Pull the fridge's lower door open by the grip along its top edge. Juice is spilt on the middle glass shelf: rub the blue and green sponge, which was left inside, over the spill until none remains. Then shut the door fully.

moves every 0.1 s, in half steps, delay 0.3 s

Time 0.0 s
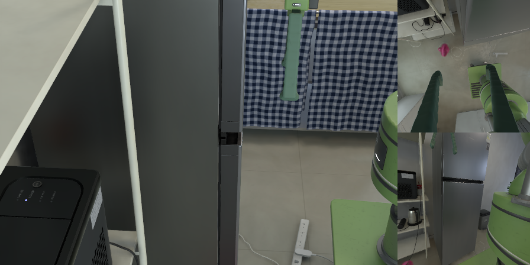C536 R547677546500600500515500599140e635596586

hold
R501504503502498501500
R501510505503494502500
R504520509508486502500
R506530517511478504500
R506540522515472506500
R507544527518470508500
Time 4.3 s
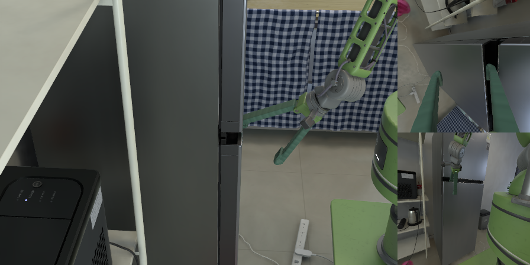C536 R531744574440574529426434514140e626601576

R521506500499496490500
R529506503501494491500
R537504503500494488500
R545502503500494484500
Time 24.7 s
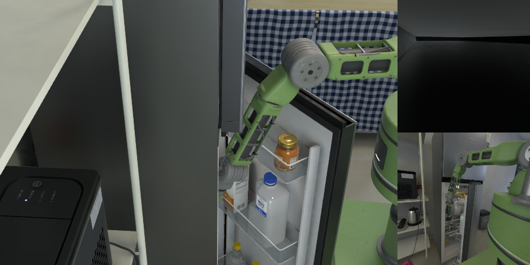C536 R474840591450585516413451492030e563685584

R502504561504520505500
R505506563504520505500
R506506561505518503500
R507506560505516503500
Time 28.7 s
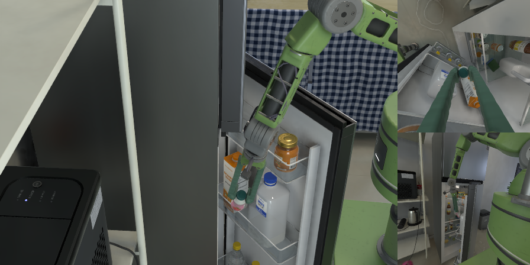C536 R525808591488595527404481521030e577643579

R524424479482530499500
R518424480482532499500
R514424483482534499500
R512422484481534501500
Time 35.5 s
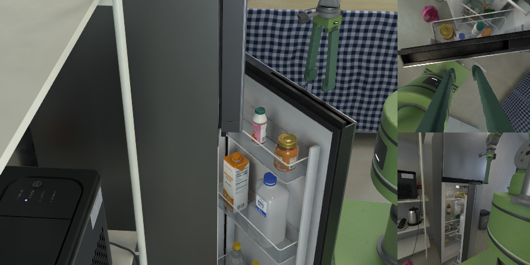C536 R585727628500600500446500584054e661590602

R463504472497512505500
R447500465496518507500
R437500461495524509500
R432500461497526510500
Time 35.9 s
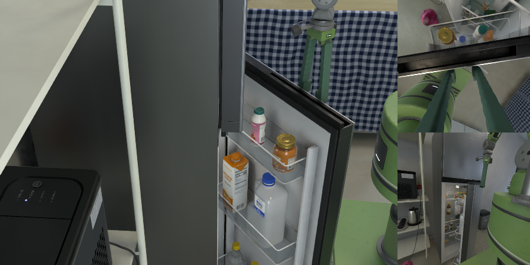C536 R579735623498600499450500587054e652591604

R433502464497526510500
R434502467495526509500
R433500473495524509500
R439500478497522512500
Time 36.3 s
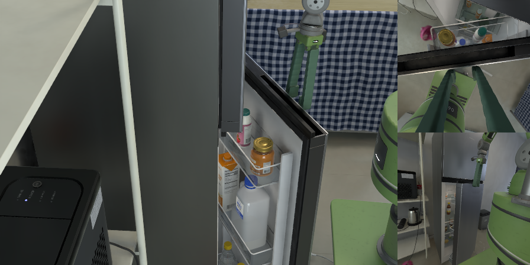C536 R566735615492600498466499594054e647592604

R444500481498520515500
R451500485497518517500
R456502488495516516500
R461502491497514512500
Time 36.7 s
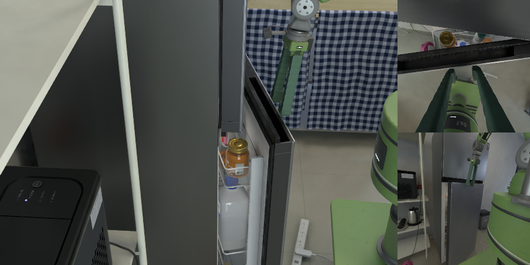C536 R552736609484599498484499599054e640593603

R465500493498512511500
R466500494499512509500
R468500495499510509500
R471500495500510507500
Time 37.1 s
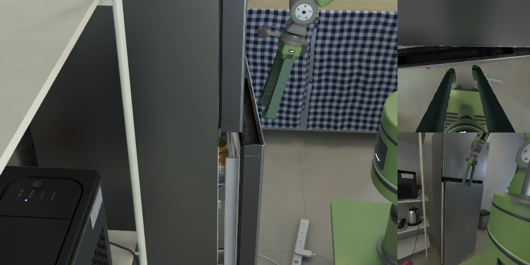C536 R542736607475597499495500600054e637594602

R474500497500510507500
R476500498499508506500
R478500499500506504500
R480500498501506503500
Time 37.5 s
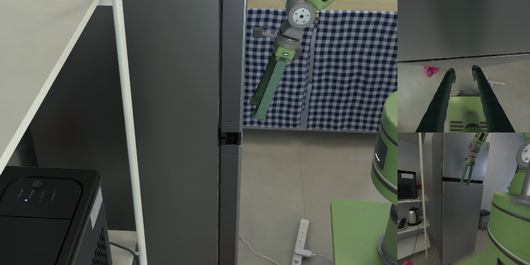C536 R535736606469595502504500600054e635595601

R485500498501504503500
R493502500501502503500
hold
R497500501
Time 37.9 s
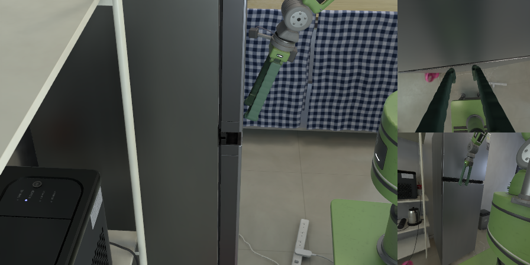C536 R531736605467594503509500600054e632595601

hold
R497500501500500500540
R504494500500500500540
R512488500500500500540
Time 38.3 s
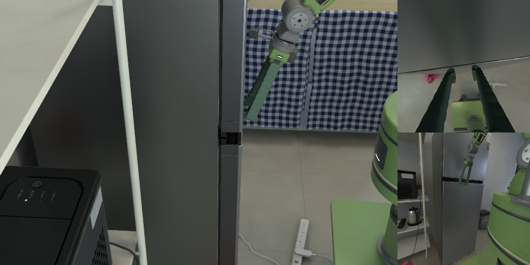C536 R530736605466594504510500600054e632595601

R532474497500500500540
R549458496500500500540
R560450496500500500540
R561448494500500500540
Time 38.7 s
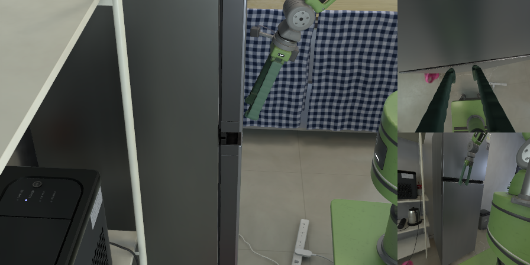C536 R532734605466594504510500600058e634595601

R547460495499500497540
R530474496499500497540
R514488499499500497540
R505498499501500498534
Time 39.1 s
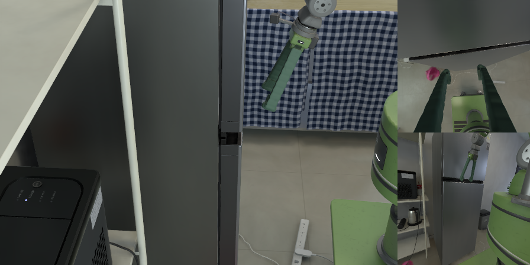C536 R545723604465594504510500600093e651591600

R500500500
hold
hold
hold
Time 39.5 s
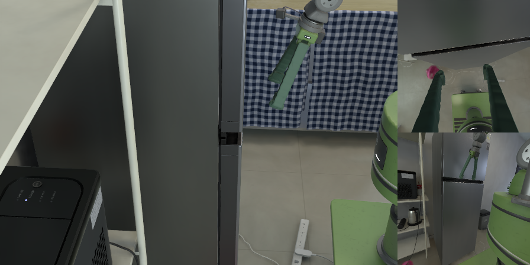C536 R548721604466594504510500600124e657590600

hold
R500500500
hold
hold
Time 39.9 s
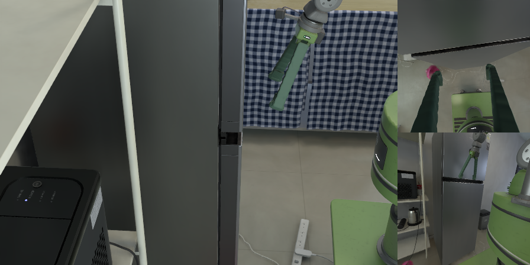C536 R548721604466594504510499600140e656590600

hold
hold
hold
hold
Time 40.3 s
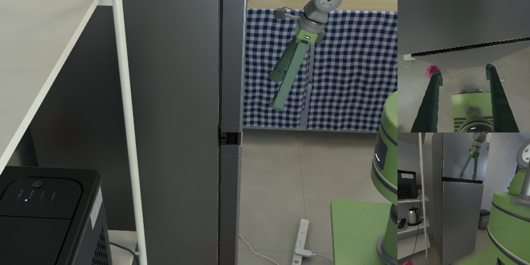C536 R548721604466594504510499600140e656590600

hold
hold
hold
hold
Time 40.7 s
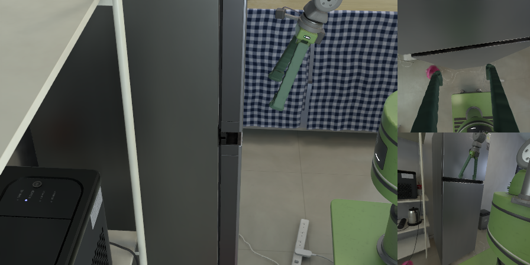C536 R548721604466594504510499600140e656590600

hold
hold
hold
hold
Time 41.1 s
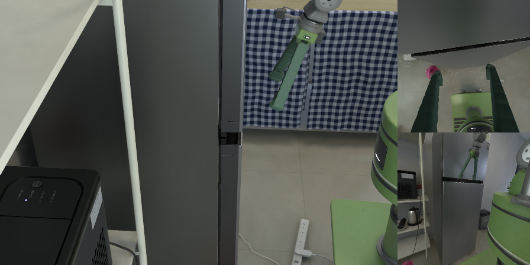C536 R548721604466594504510499600140e656590600

done
